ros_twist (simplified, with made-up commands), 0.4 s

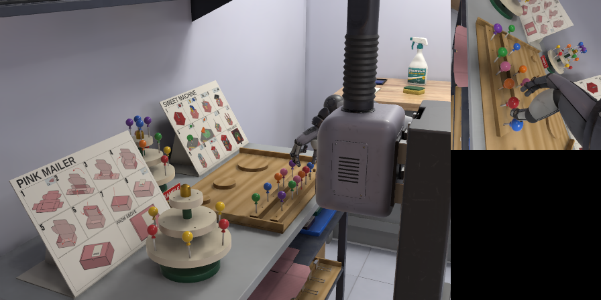R 300 -452 106, 0 0 -100, 80 60 0, 38, tips 12 14 105, 20 64 106, 5 64 106, -8 34 55. Base. Camera -163 1025 676, 43 -84 -32, -90 -44 -3

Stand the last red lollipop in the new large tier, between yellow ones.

twist: {linear: {x: -0.002, y: -0.003, z: -0.055}, angular: {x: 0.00, y: 0.00, z: 0.00}}
gripper: {position: 0.024}
thumb: {thumb_x: 0.002, thumb_y: 0.018, thumb_z: 0.000}
index: {index_x: 0.000, index_y: -0.021, index_z: 0.000}
middle: {middle_x: 0.000, middle_y: -0.020, middle_z: 0.000}
ring: {ring_x: 0.000, ring_y: 0.000, ring_z: 0.000}
cmd_vel: {linear: {x: 0.000, y: 0.000}, angular: {z: 0.000}}
